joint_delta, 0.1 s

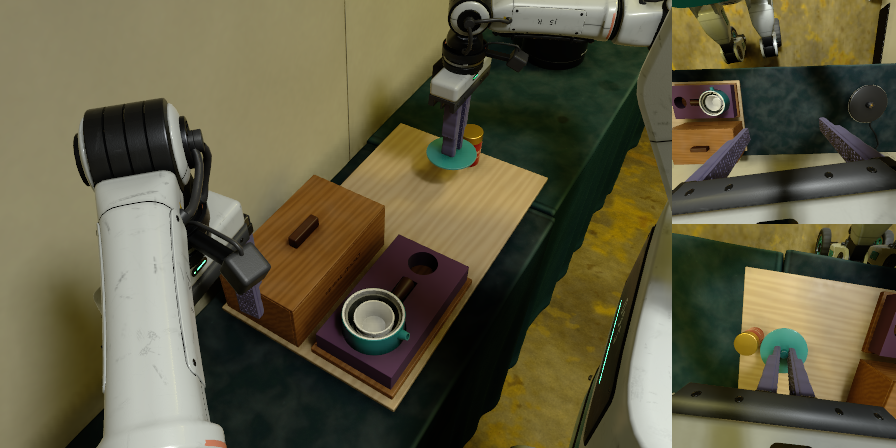R joints 104 72 -103 91 -86 90 -155, 454 -454 94, 1 0 -100, 12 99 0, 14. L joints 123 32 -97 80 -64 105 -130, 480 180 297, 0 0 -100, 0 100 0, 128. Torso joints 250. Base. Camera 208 391 814, 35 -59 -73, -88 -47 -4

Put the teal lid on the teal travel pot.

R527492523507512551517486 B500500500
